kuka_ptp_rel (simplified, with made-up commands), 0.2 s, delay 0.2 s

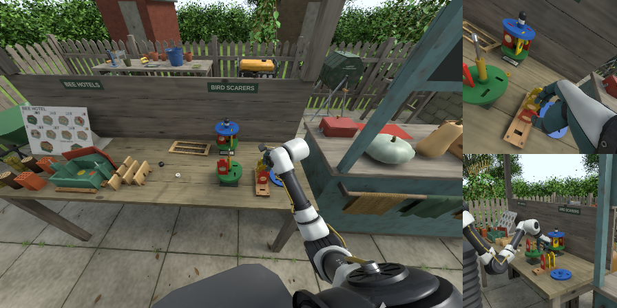R joints 15 25 113 19 -88 32, 499 -332 159, 6 18 -98, 94 -34 -1, 24, tips 15 27 124, 24 66 126, 6 66 125, -10 41 65, -22 39 59. Torso joints 381. Base. Camera 80 -30 689, 70 -22 -68, -30 -95 0

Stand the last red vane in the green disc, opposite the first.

PTP_REL {A1 -0.15, A2 0.01, A3 -0.07, A4 -0.01, A5 0.22, A6 -0.01}
GRIP(24.7)
